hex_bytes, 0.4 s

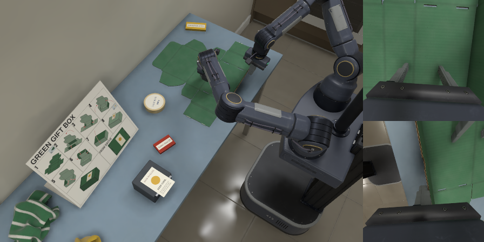R 340 1215 1042, -9 100 2, -79 -8 61, 0. L 146 1267 1029, 15 96 22, 83 0 -55, 78. Base. Camera 1284, 0 85 53, 100 0 0

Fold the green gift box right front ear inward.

55179A8FB627927A9FFF580680380080080080045D800800800
